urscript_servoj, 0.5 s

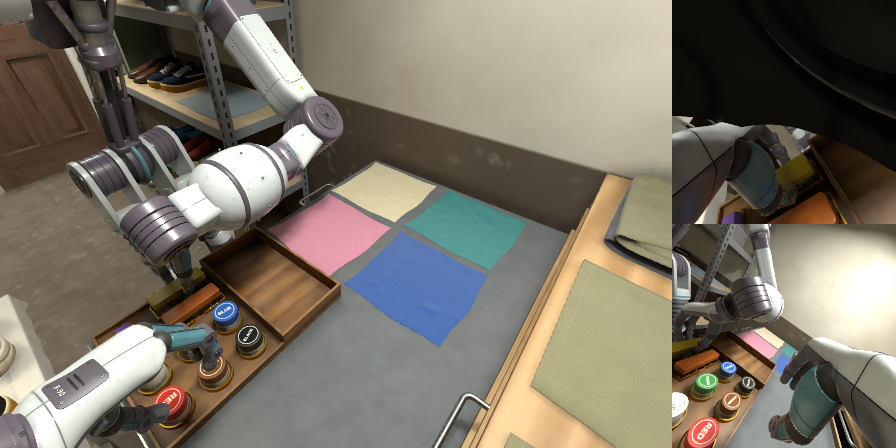R joints 23 59 -13 98 114 -76 -80, 530 -354 191, 2 34 -94, 6 94 34, 54, tips 22 21 153, 30 95 154, 6 96 155. L joints 59 5 -89 100 81 -98 -95, 263 -181 58, 0 -1 -100, 98 -20 0, 29, tips 22 -32 153, 30 -81 155, 6 -81 154. Torso joints 528. Base. Camera 804 -412 606, -39 66 -64, 87 50 -2
servoj([0.4045, 1.0229, -0.2292, 1.7149, 1.9930, -1.3226, -1.3916]) # right
rq_move(138) # right
set_thumb([0.022, 0.021, 0.153]) # right
set_index([0.030, 0.095, 0.154]) # right
set_middle([0.006, 0.096, 0.155]) # right
servoj([1.0303, 0.0931, -1.5520, 1.7416, 1.4051, -1.7135, -1.6638]) # left
rq_move(194) # left
set_thumb([0.022, -0.032, 0.153]) # left
set_index([0.030, -0.081, 0.155]) # left
set_middle([0.006, -0.081, 0.154]) # left
set_torso([0.528])
set_base([0.000, 0.000, 0.0000])

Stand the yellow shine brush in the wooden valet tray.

servoj([1.0248, 0.0933, -1.5579, 1.7289, 1.3958, -1.7055, -1.6761]) # left
rq_move(226) # left
set_thumb([0.024, -0.051, 0.148]) # left
set_index([0.029, -0.068, 0.151]) # left
set_middle([0.006, -0.074, 0.152]) # left
set_base([0.000, 0.000, -0.0003])
